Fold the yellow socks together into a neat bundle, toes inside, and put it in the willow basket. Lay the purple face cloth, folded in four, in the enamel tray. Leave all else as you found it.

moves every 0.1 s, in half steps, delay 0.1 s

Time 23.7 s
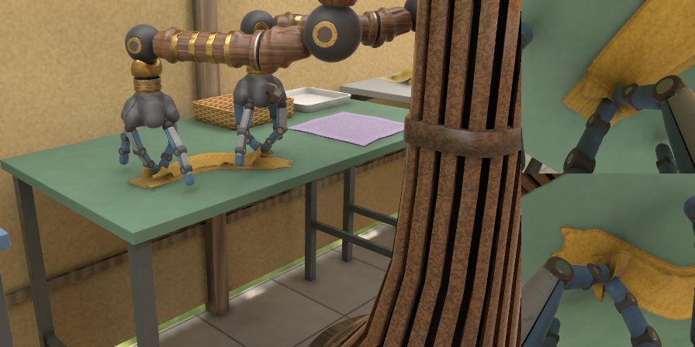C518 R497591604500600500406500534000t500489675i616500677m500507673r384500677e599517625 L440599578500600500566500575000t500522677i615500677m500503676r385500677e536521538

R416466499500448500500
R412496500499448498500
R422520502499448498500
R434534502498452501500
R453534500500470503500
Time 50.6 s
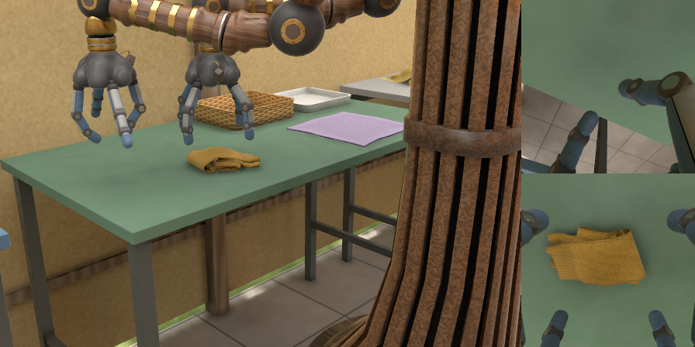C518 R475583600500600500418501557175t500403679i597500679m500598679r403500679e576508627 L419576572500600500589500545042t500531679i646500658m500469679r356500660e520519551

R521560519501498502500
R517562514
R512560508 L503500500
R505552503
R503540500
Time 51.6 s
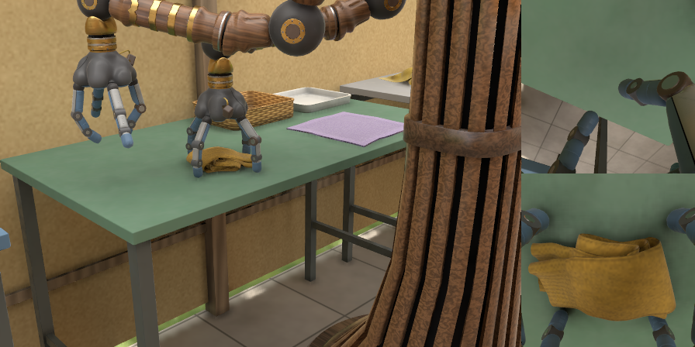C518 R478602603500600500417500556175t500403679i597500679m500598679r402500679e577509626 L419576572500600500589500545042t500531679i646500658m500469679r356500660e520519551

Rt500511500i492500500m500493500r507500500
Rt500513500i489500500m500489500r511500500
Rt500508500i488500500m500489500r512500500
Ri487500500m500488500r512500500
Rt500503500i487500500m500488500r512500500
Rt500504500i487500500m500488500r513500500
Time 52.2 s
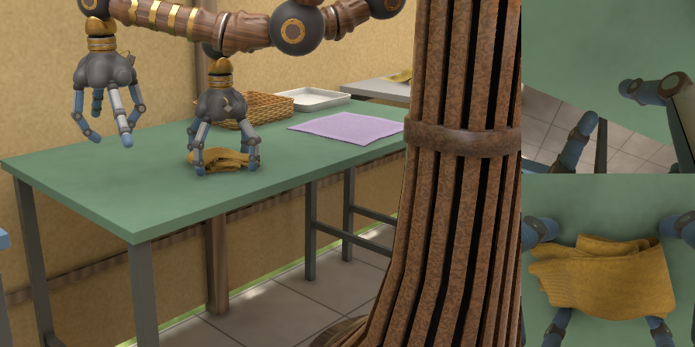C518 R478602603500600500417500556147t500416679i583500678m500583679r416500678e577509626 L419576572500600500589500545042t500531679i646500658m500469679r356500660e520519551

Rt500506500i487500500m500488500r513500500
Rt500507500i487500500m500488500r513500500
Rt500507500i487500500m500488500r513500500
Rt500508500i488500500m500488500r513500500
R504506499t500508500i488500501m500488500r512500501
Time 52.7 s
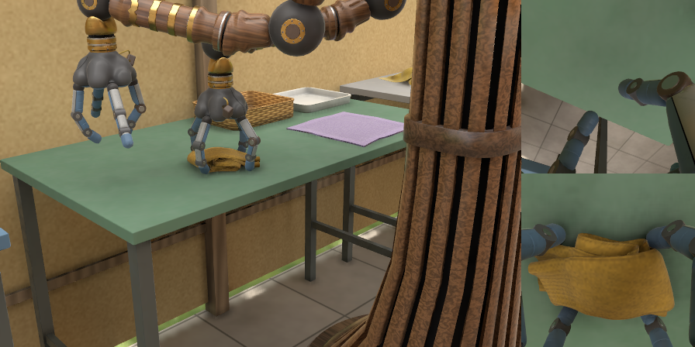C518 R478602603499600500417499556123t500425679i568500678m500568679r431500678e578509626 L419576572500600500589500545042t500531679i646500658m500469679r356500660e520519551

Rt500511500i488500501m500488500r512500501
Rt500512500i488500500m500488500r512500500
Rt500512500i489500500m500495500r512500500
Rt500512500i495500500m500495500r505500500
Rt500505500i495500500m500496500r505500500
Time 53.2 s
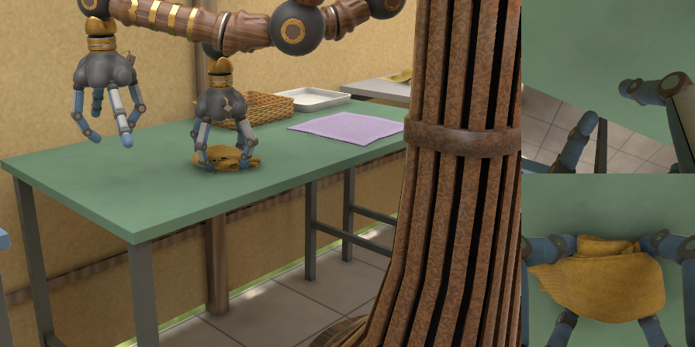C518 R478601603500600500417500556091t500443679i554500679m500554679r444500679e577509626 L419576572500600500589500545042t500531679i646500658m500469679r356500660e520519551

Rt500505500r505500500
hold
Rt500503499i495500499m500495499r505500499
Rt500511497i483500496m500483495r517500496
Rt500517494i474500491m500474491r526500492
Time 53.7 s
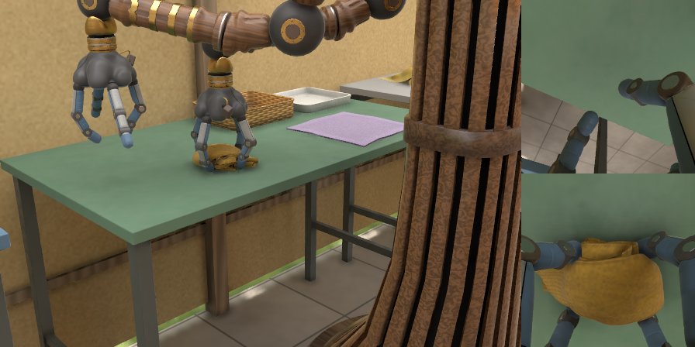C518 R478602603500600500417500556078t500450678i551500678m500549678r449500678e577509626 L419576572500600500589500545042t500531679i646500658m500469679r356500660e520519551

Rt500514496i480500494m500480494r519500494
Rt500506500i493500499m500493499r507500499
R503498500t500500502i502500503m500502503r497500503
R503486500t500498503i505500504m500504504r495500504
R502474499m500504503r496500503
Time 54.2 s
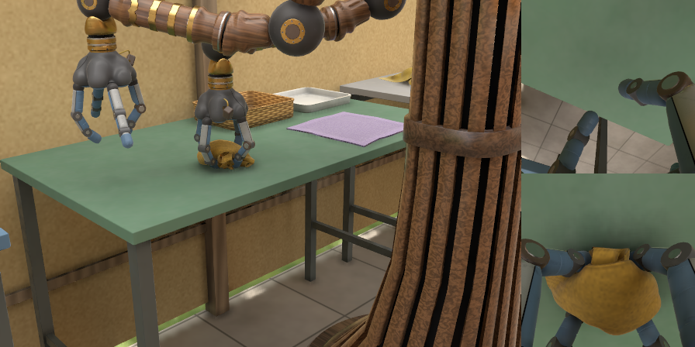C518 R479602603500600500417500556047t500464676i532500675m500531675r466500675e578509627 L419576572500600500589500545042t500531679i646500658m500469679r356500660e520519551

R502460499i503500502m500503502r497500502
R503452500
R503452500t500500501i502500501m500502501r498500501
R502460499t500499501i502500501
R502478499
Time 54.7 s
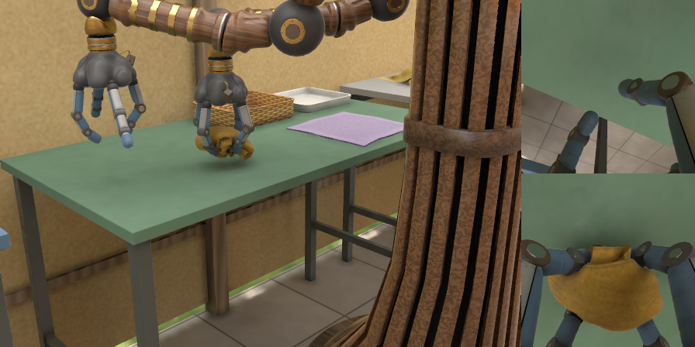C518 R478590603499600500417499556053t500462678i536500677m500535678r462500678e580510627 L419576572500600500589500545042t500531679i646500658m500469679r356500660e520519551

hold
R503500500r499500500
Rm500501501
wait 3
Ri501500501
R503496513500498500500
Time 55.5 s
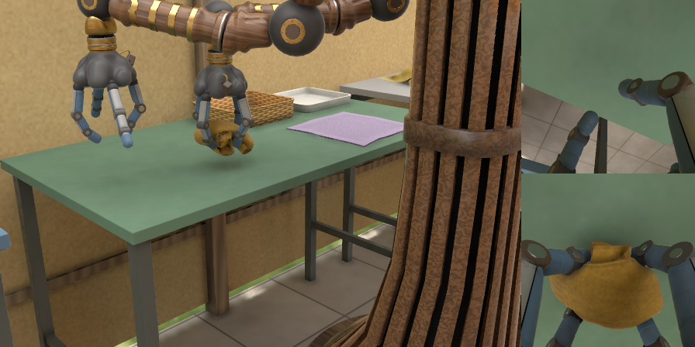C518 R478588603500600500417500556055t500462679i538500678m500537679r461500678e580510627 L419576572500600500589500545042t500531679i646500658m500469679r356500660e520519551

R505488537500490500500
R509478565500484500500
R512472586500482500500
R513468601500482500500 L515500509500506500500
R512466606500482500500 L536502525500520500500
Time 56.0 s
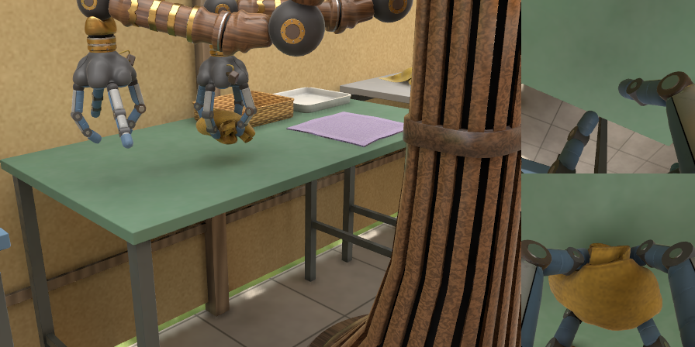C518 R480583619500600500411500546055t500462679i539500679m500537679r461500678e584512633 L419576572500600500590500544042t500531679i646500658m500469679r356500660e521520550

R512468609502482499500 L556502540500532500500
R513474611502482499500 L569502547500536500500
R512482612502482499500 L573504551500536500500
R513494614502482499500 L574504553500536500500
R512500615502482499500 L574504553502536499500
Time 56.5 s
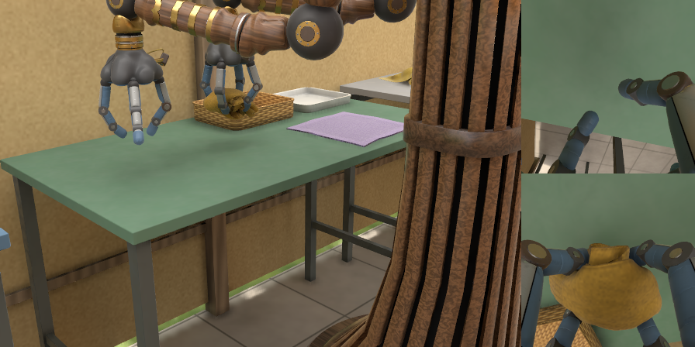C518 R483576652500600500404500527055t500462679i539500679m500537679r460500678e587512641 L437576585499600499599501512042t500531679i646500658m500469679r356500660e532521543

R512500615503482500500 L573504551502536499500
R513498614501482502500 L573504551502536499500
R516500614500484500500 L573504551500536497500
R514500615502484499500 L573504551499534498500
R512500615503484500500 L574504553500534500500
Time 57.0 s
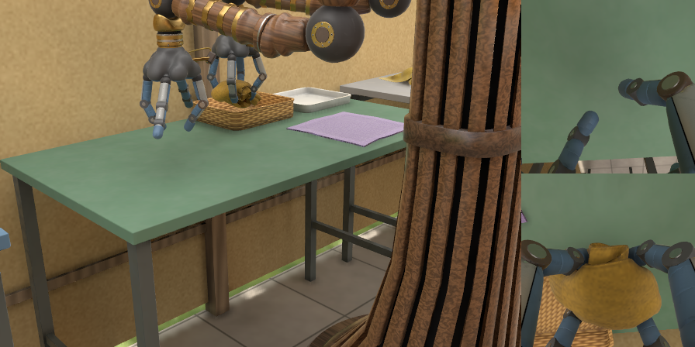C518 R486576681500600499401500512055t500462679i539500679m500537679r460500678e585508652 L455577598500600500598500481042t500531679i646500658m500469679r356500660e539521536

R510500613501488502500 L573504551502536499500
R513500614 L573504551502536499500
R512504612 L571504548502536499500
R512516606 L567504546502536499500
R510538588 L557502541502530499500
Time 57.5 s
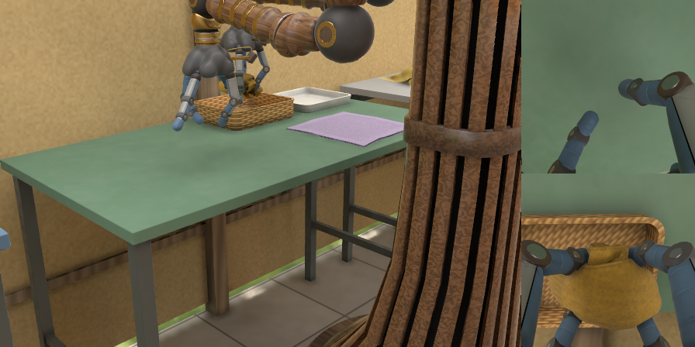C518 R489577715500600499400500505055t500462679i539500679m500537679r460500678e580501666 L476578614499600500584500446042t500531679i646500658m500469679r356500660e541521533

R508566553 L544502531500516500500e492500499
R503580523 L529502520
R503576503 L515502506
R500560497 L504502499502500499500
R502548496
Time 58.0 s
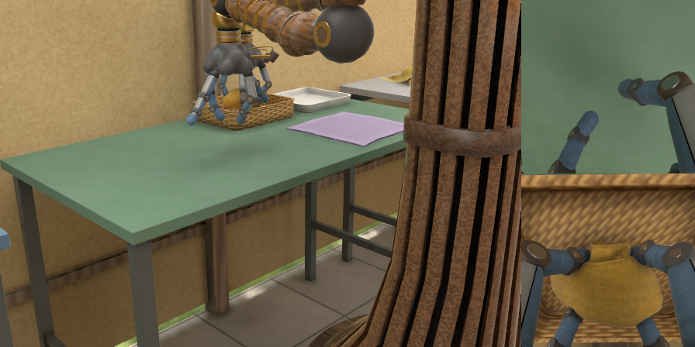C518 R490596723500600499400500505055t500462679i539500679m500537679r460500678e574495671 L483578619499600500580500440042t500531679i646500658m500469679r356500660e541521532

R500532497
R500514497
hold
R503502497
hold
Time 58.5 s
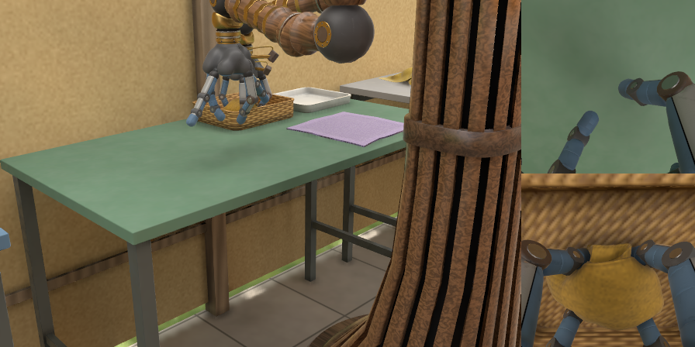C518 R490600723500600500400500505055t500462679i539500679m500537679r460500678e573494671 L483578619500600500580500440042t500531679i646500658m500469679r356500660e541521532

hold
hold
R500500497 L500502497
hold
hold
R500502500
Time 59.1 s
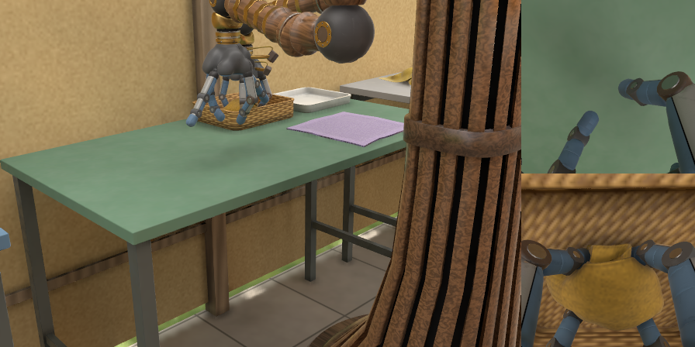C518 R490600723500600500400500505055t500462679i539500679m500537679r461500678e573494671 L483578618500600500580500440042t500531679i646500658m500469679r356500660e541521532

hold
R502500499
hold
Rt500495501i505500501m500505501r495500502
Rt500479502i521500502m500522502r479500503
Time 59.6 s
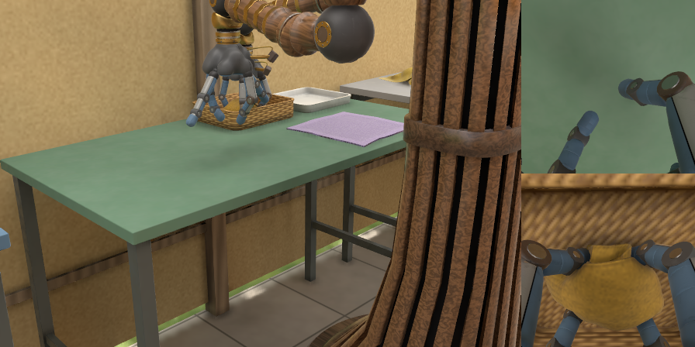C518 R490600723500600500400500505062t500458679i541500680m500540679r458500679e573494671 L483578618500600500580500440042t500531679i646500658m500469679r356500660e541521532

Rt500471502i536500501m500538501r464500501
Rt500468499i535500499m500537499r464500499
Rt500477498i530500497r470500497
Ri521501496r479500497
Ri508500498r486500497
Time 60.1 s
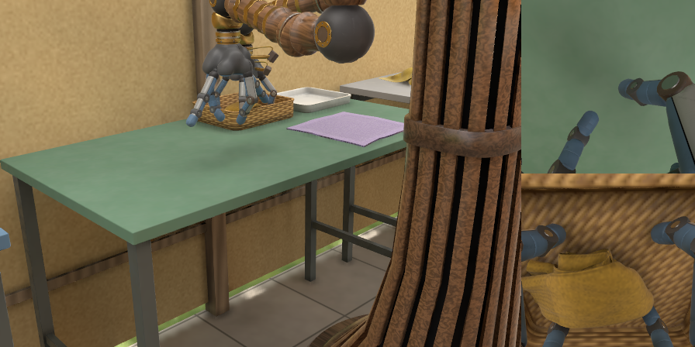C518 R490600723500600500400500505139t500420679i584500678m500579679r416500678e573494671 L483578618500600500580500440042t500531679i646500658m500469679r356500660e541521532

Rt500499500i498500500r499500500
R502484499i494500502r506500502
R502460499i495500501r508500502
R502440499
R502428499i499500500
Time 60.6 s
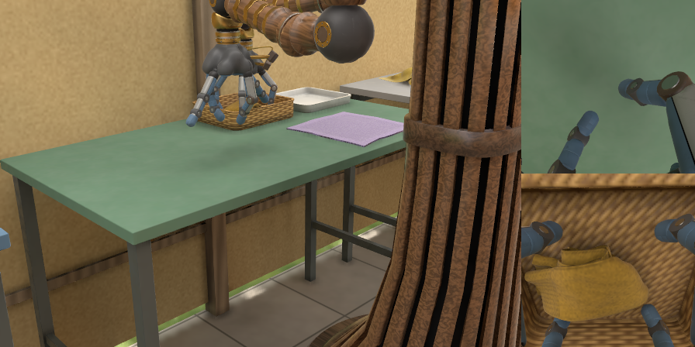C518 R490590723500600500400500505141t500419679i581500679m500580679r418500679e576497670 L483578618500600500580500440042t500531679i646500658m500469679r356500660e541521532

R502428499
R502436499
R502458499
R502482499
hold
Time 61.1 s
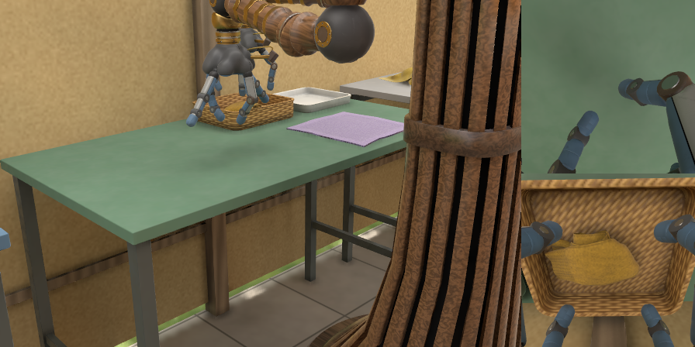C518 R490578723500600500400500505142t500419679i581500679m500580679r419500679e579499669 L483578618500600500580500440042t500531679i646500658m500469679r356500660e541521532

hold
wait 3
Rt500499500i504500501m500502500r497500500
Rt500491501i514500500m500509501r480500500
Rt500484502i541500494m500519501r461500494
Rt500480501i549500486m500524500r449500484
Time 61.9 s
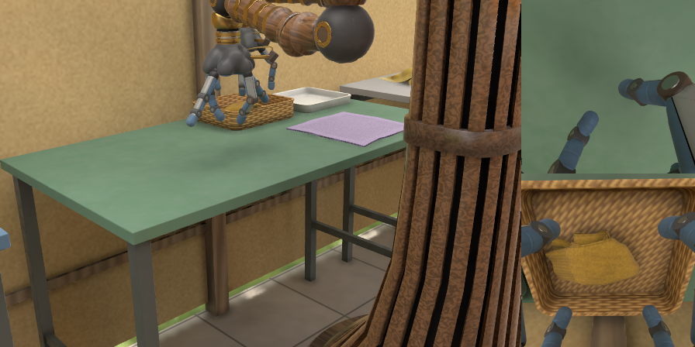C518 R490578723500600500400500505161t500409680i600500679m500590680r398500679e579498669 L483578618500600500580500440042t500531679i646500658m500469679r356500660e541521532

Rt500484500i540500484m500519499r457500480
Rt500488498i521500488r475500484
Ri513500490r490500492
hold
hold
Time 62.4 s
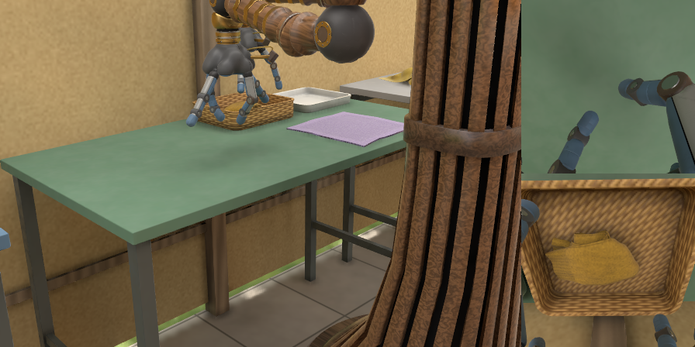C518 R490578723500600500400500505195t500390679i644500659m500610679r355500658e579498669 L483578618500600500580500440042t500531679i646500658m500469679r356500660e541521532

R522500495500506500500t500509500i502500498m500495500e520510499 Lt500499499m500502499r498500498
R543500493500512500500t500513500m500489500 Lt500494497i498500502m500509496r500500499
R564502489500514500500t500512500m500489500 Lt500499499i499500500m500502499r497500498
R577502486500514500500t500507500m500490499 Lt500494498i498500502m500508497r498500499
R584502485500514500500t500505500m500490499 Lt500490496i495500504m500515493r502500501
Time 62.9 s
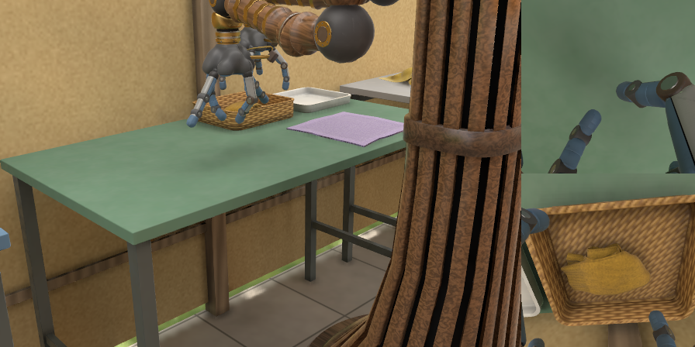C518 R502578721500600500401500515171t500405679i646500658m500596679r354500658e590506664 L483578618500600500580500440033t500527677i643500661m500475677r356500660e541521532

R589502486500514500500t500504500m500489500 Lt500486493i493500505m500520489r508500506
R592502486499514498500t500506500m500488500 Lt500506504i504500496m500492505r497500497
R591502485499514498500t500507500m500488500 L504502502t500511506r489500490
R591504485500514497500t500508500m500488500 L519504513m500485508
R593504483500514497500t500508500m500488500 L534506526
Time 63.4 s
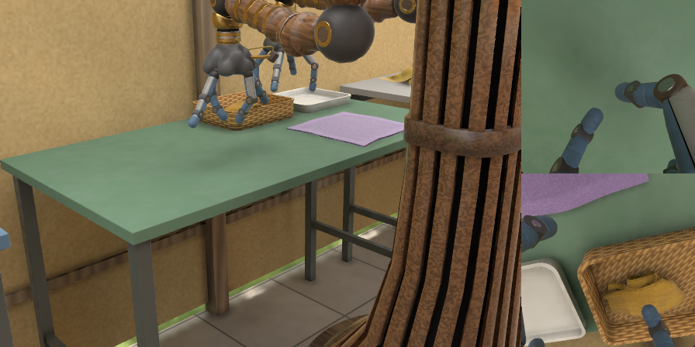C518 R529578716499600500404499529140t500416679i646500658m500576679r354500658e607516650 L486579620500600500580500440035t500528679i645500658m500473679r358500661e541521532

R592504486499514498500t500507500m500488500 L550506536r495500496
R591506485499514498500t500507500m500488500 L561508543r495500496
R591510485500514497500t500508500m500488500 L568510551
R591514485500514497500t500509500m500488500 L573510554r499500499
R589516486500514500500t500509500m500488500 L574510556
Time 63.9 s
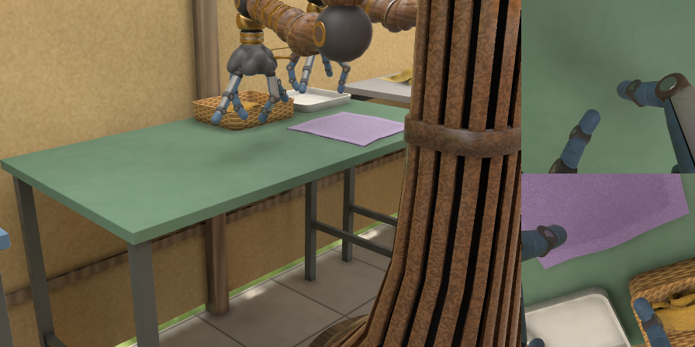C518 R551580713500600500409499541112t500428679i646500658m500560679r354500658e619520634 L501581632499600500580500440036t500528679i645500658m500472679r355500658e540521536

R589516486500514500500t500511500m500488500 L574512556
R588518484500514497500t500512500m500488500 L574512556
R585518484500514497500t500512500m500488500 L574510553
R579518486499514498500t500513500m500488500 L573510554502498499500
R572516487500514500500t500513500m500488500 L574512553
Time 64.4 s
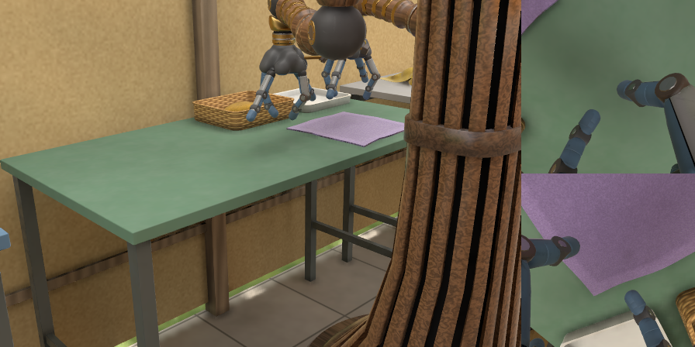C518 R576585709499600500416500554071t500449679i646500658m500539679r354500658e627521619 L523584649499600500581500441036t500528679i645500658m500472679r355500659e538521546

R562514488502512499500t500513500m500487500 L573510554
R554512490500510497500t500513500m500494500 L572510552
R545510492499506498500t500513500m500494500 L565510548
R536508494t500510499m500498499 L558508543
R520504496t500505497i498500502m500490496r502500502 L552506538
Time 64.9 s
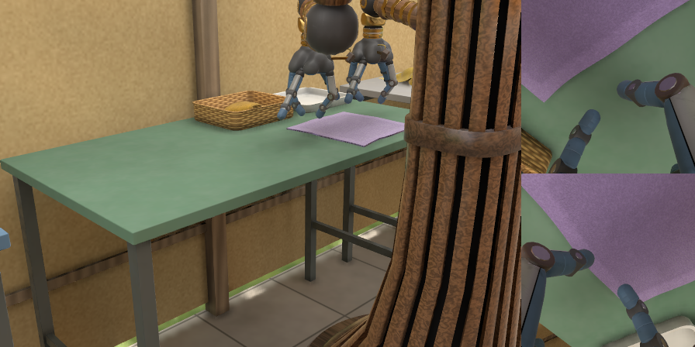C518 R588587707499600500419500559042t500467679i646500658m500529679r354500658e630520612 L540586662499600499581500441036t500528679i645500658m500472679r355500659e537520558

R507502496502500499500t500502500i501500500m500499500r499500500 L547506532
R500500497t500502500i500500501m500497499r500499500 L539506525
Rt500509497i496500504m500489495r503500502 L531504521
Rt500501501i500500499m500502501r500500499 L517504512
Rt500501500i501500499m500500501r497500497
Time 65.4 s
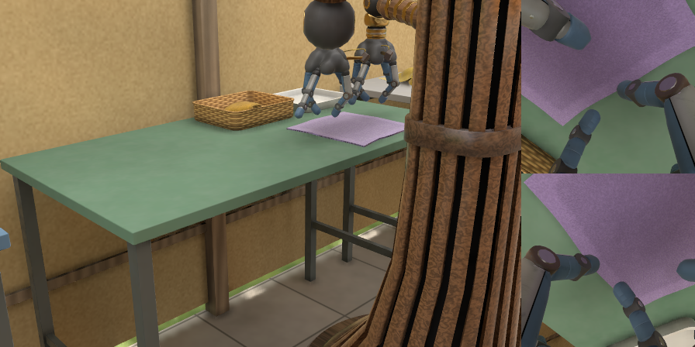C518 R589587707500600500419500559026t500474677i643500660m500520675r360500663e630520611 L549587669499600500581500441036t500528679i645500658m500472679r355500659e537518566

Rt500497502m500508503
Rt500499501r497500497
Rm500504501r497500497
Rr497500497
Rr493500494
Rr493500494 L499500496
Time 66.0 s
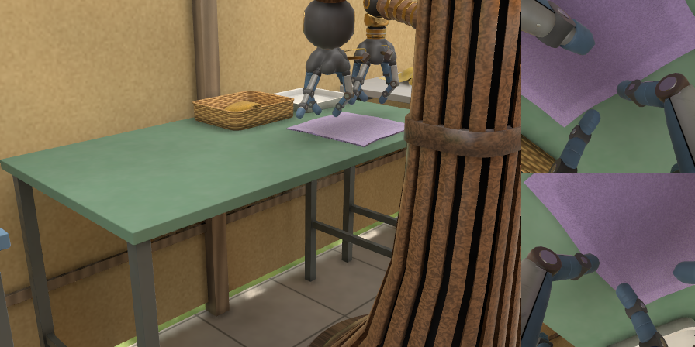C518 R589587707500600500419500559037t500472679i646500658m500528678r360500663e630520611 L549587669500600500580500441036t500528679i645500658m500472679r355500659e537519565

Rr495500496
Rr498500498
Rr499500499
hold
R502514499 L500514500
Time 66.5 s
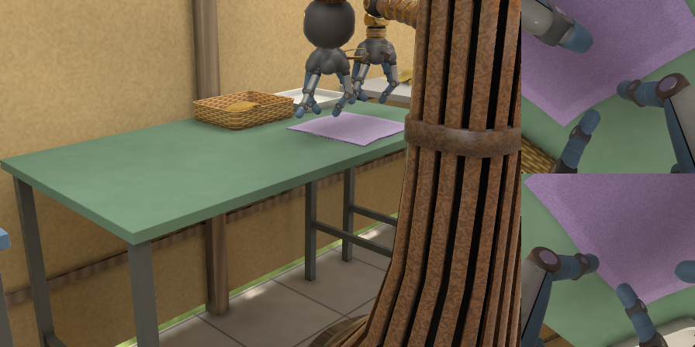C518 R589587707500600500419500559037t500472679i646500658m500528678r354500658e630520611 L549587669500600500580500441036t500528679i645500658m500472679r355500659e537519565

R502540499 L503538500
R503554497 L503554500
R503556497 L503556500500498500500
R502548499 L502548499
R502536499 L500536497
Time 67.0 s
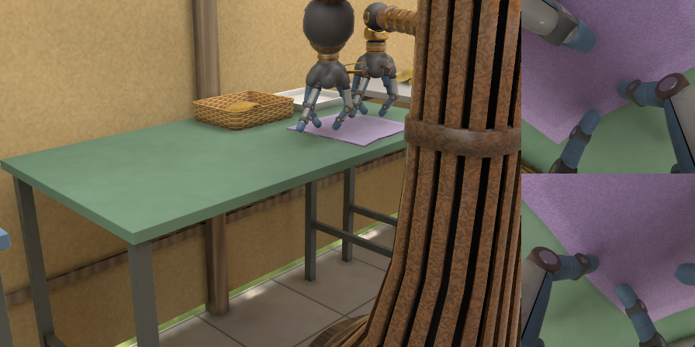C518 R590600707500600500419500559037t500472679i645500658m500528678r354500658e630521612 L549600669500600499581500441036t500528679i645500658m500472679r355500659e537518567

R500522497 L500522497
R500510497 L500510497
hold
Rm499501501 L500510497m500498501
hold
Rt500504501m499497501 Lt500496501m500504501
hold
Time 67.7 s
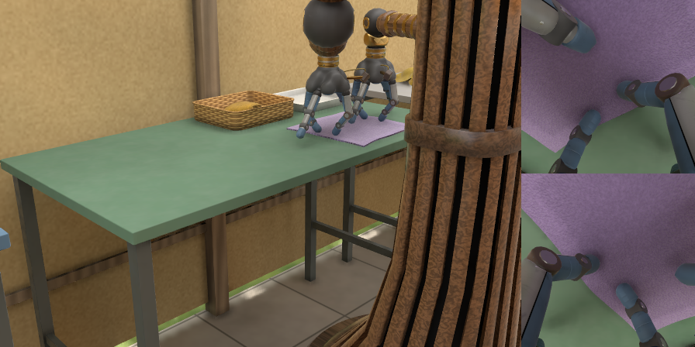C518 R590601707500600500419500559034t500473679i645500658m500527678r354500658e630520612 L549601669500600500581500441034t500527679i645500658m500473678r355500659e537518567

Rt500499500m500496500 Lt500496500
Rm500496500 Lt500495500m500505500
Rm500496500 Lt500495500m500504500
Rm500497501 Lt500496500m500504500
Rm500497501 Lt500496501m500504501
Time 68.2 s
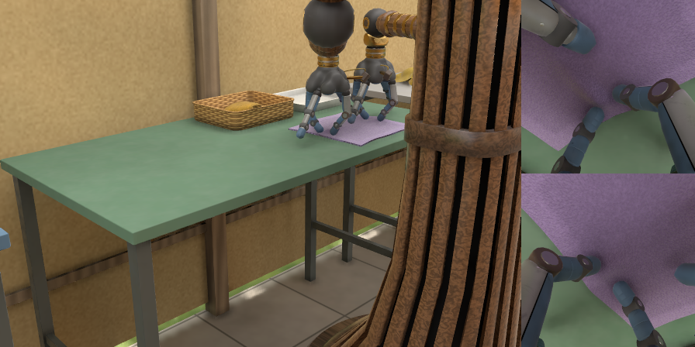C518 R589601708500600501419500559027t500474678i645500658m500521678r354500658e630521612 L549601669500600500581500441019t500519678i645500658m500480678r355500659e537518567

Rm500497501 Lt500496501
Rm500496501 Lt500502500m500504500
Rm500496501 Lm500505500
R503510495m500496501 Lt500503500
Rm500501500 Lt500498499m500503498r499500499
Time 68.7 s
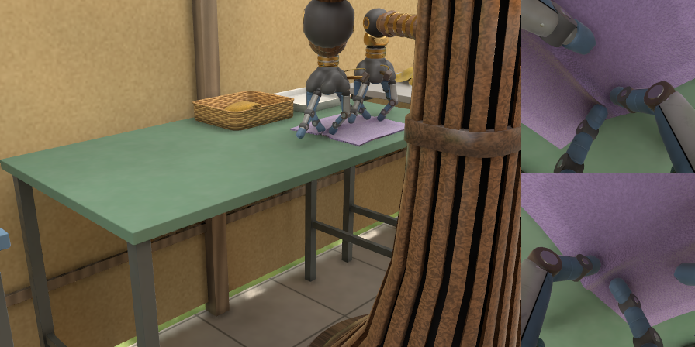C518 R589601708500600501419499559021t500474678i645500658m500514678r354500658e630520612 L549601670500600500581500441011t500518678i645500658m500487678r355500659e537518567

Rt500507497i497500502m500490494r502500502 Lt500489495i495500504m500512492r502500501
Rt500514493i493500506m500480487r506500505 Lt500482490i492500506m500522484r505500505
Rt500518490i492500506m500474482r507500506 Lt500482490i492500506m499523484r508500506
Rt500512493i492500506m500482487r508500506 Li492500506r507500506
R497488503t500511495i492500506r508500506 L496492501t500484490i492500505r508500506
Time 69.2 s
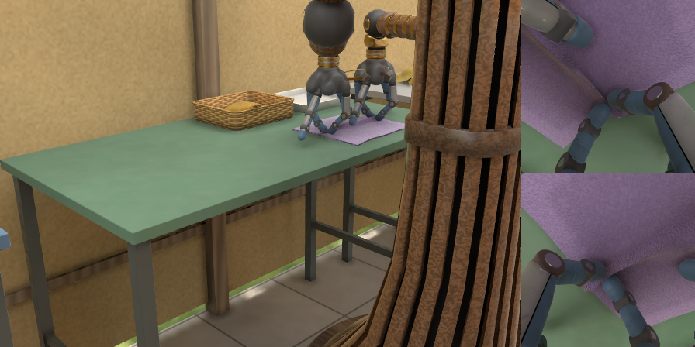C518 R590602707500600500419500559001t500483673i637500665m500504672r361500664e630521612 L550602669500600500581500441002t500513676i637500664m501491675r365500666e537518567

R492464506i492500505r508500506 L491468505i492500505r508500505
R488448510t500511494i492500505r508500505 L488450510i492500505r507500505
R489446512i492500505m500482487r508500505 L488446510i494500504r505500503
R494460508i492500505r508500505 L492460506i494500504r504500502
R497482503i491500505r508500504 Li493500504r501500500
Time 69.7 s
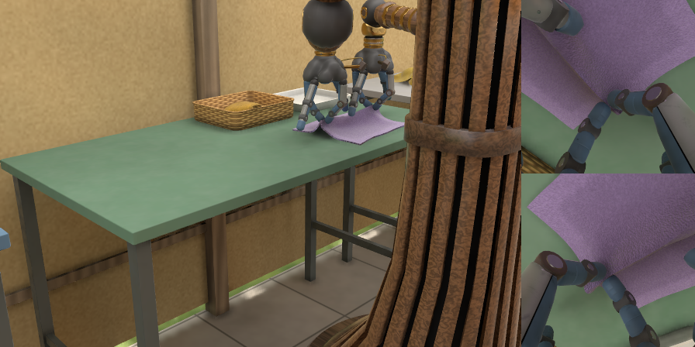C518 R587591710500600500419500559001t500483674i625500673m500504673r374500672e630521614 L547590672500600500581500441001t500513676i625500672m501491675r375500673e537518568

Ri492500504 L500498500i493500504r502500501
Rr504500502 Li493500504r504500502
Ri496500502r505500502 Li494500503
Lr504500502
Lr503500501
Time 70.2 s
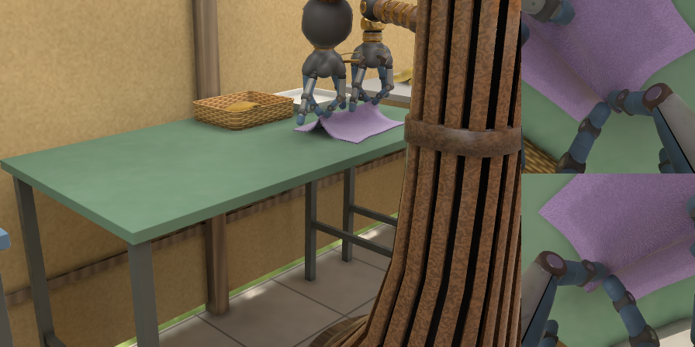C518 R587590710500600500419500559001t500483674i616500677m500504673r382500676e630521615 L547590672500600500581500441001t500513676i616500677m501491675r379500675e537518569

L500502497r503500501
Lr503500501
Lr503500501
Re509500505
R498496501 L498498501
R486480511504500505500 L487480513505500503500
R475460526509502508500 L473460527509502508500
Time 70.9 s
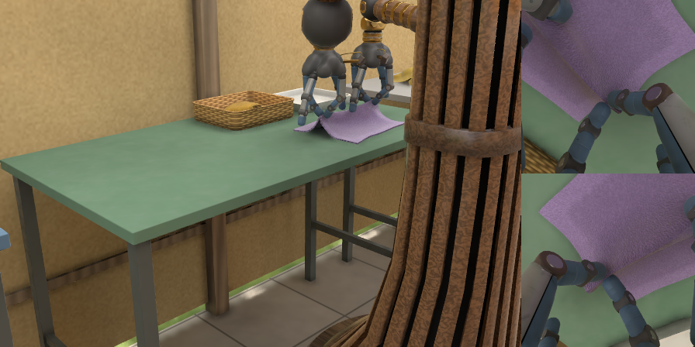C518 R586588711499600501419498559001t500483674i615500677m500504673r384500677e630521616 L546588673499600501581502441001t500512676i615500677m501491675r384500677e536518569

R464444538510502510500 L462446539510502510500
R457436546510500510500 L457438546510500510500
R455432550510500510500 L455434550512500511500
R460436543510502510500 L460436546510502510500t500484490
R483458517509502508500 L480458519509502508500
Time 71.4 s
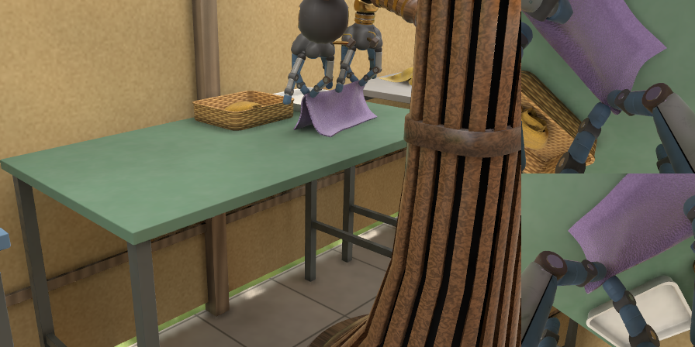C518 R575571724490599511421485559001t500483674i615500677m500504673r384500677e627521624 L534571686490599511579515441001t500512676i615500677m501491676r384500677e534516575

R510488487506500508500 L505484491506500508500
R535520458504500505500 L532518461504500505500
R551544442t500511494 L549542444
R554554437499500498500 L556556436499500498500
R553556436497500497500m500481486 L554558437497500497500
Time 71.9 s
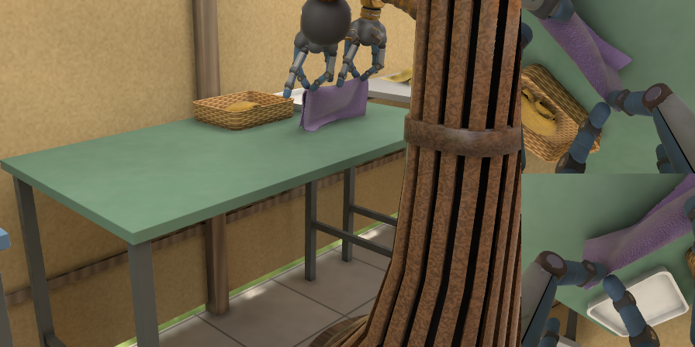C518 R582575716487598514421482559001t500484674i615500677m500504673r384500677e633520610 L541575678487598514579519441001t500512676i615500677m501491676r384500677e537519565

R553556438495500494500 L553556438495500494500
R554554440492500494500 L554554437491500492500
R554554440492500494500e541488461 L554554440491500492500
R551552440491500492500e543488467 L553554441491500492500
R546546446492500491500 L548548445491500492500
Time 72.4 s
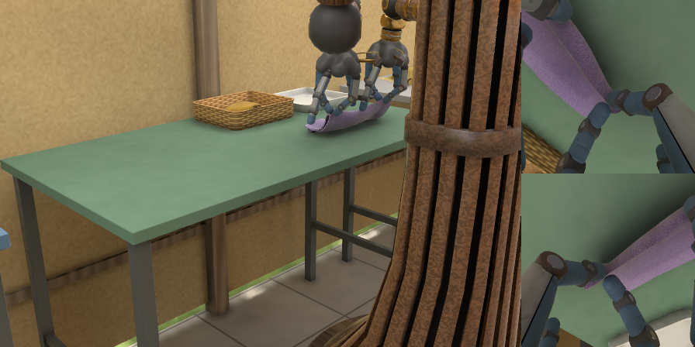C518 R597590699493599508420489560001t500484674i615500677m500504673r384500677e643517596 L556590662493599508580510440001t500512676i615500677m501491676r384500677e540520554

R540540454492500491500 L540540454494500492500
R532534463491500492500 L532534463492500491500
R524526472491500492500 L523526471491500492500
R513514484 L511514485
hold
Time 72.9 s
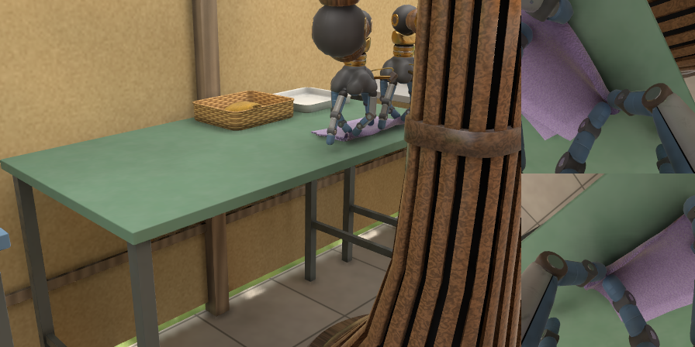C518 R606599689500600500420500560001t500483674i615500677m500504673r384500677e645516593 L565599651499600500580501440001t500512677i615500677m501491676r384500677e541521551

Rt500512493
hold
R500502500t500511493i500500499 Li501500500
Rt500505497i508500496m500492493r492500496 Lt500492494i508500496m499513490r492500496
Rt500494502i519500489m500512502r480500489 Lt500507499i520500489m499493499r480500489
Rt500486504i522500487m500526505r478500487 Lt500518502i522500487m499479503r478500487
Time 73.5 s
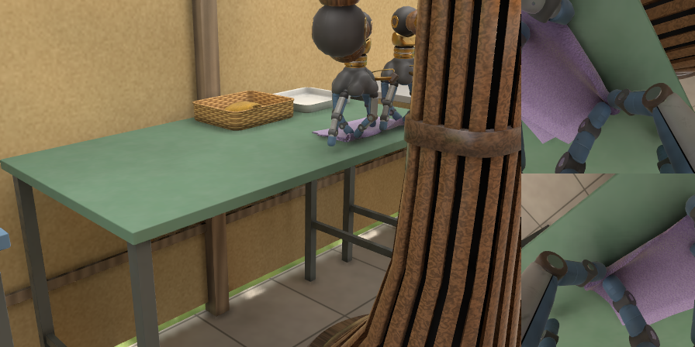C518 R607599689500600500420500560009t500480675i628500671m500509673r370500670e645516593 L565599651500600500580500440007t500516675i629500670m500489674r371500670e541521551

Rt500484504i516500489m500527506r481500487 Lt500520504i519500487m500476505r481500487
Rt500491502i513500491m500518504r487500490 Lt500512503i512500490r487500490
Ri509500493m500507502 Lm500493502
Lm500498500
R500498497 L502498499
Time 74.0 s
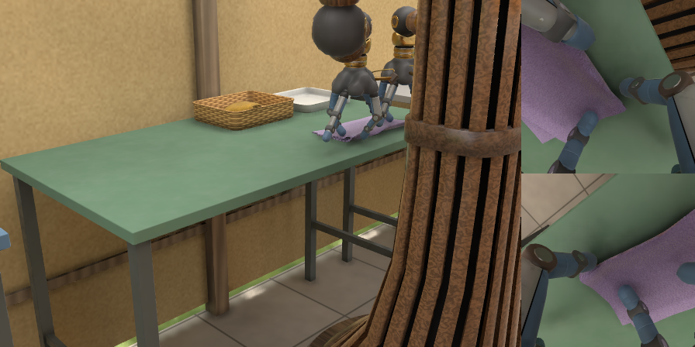C518 R607599689500600500420500560044t500468678i645500659m500532679r354500658e645516593 L565599651500600500580500440044t500532679i645500658m500468679r354500658e541521551

R500490497i501500499 L502482499i501500499
R500480500 L497462497
R500470500 L489446493
R497464497 L476440486
R492462494500492500500 L453454474
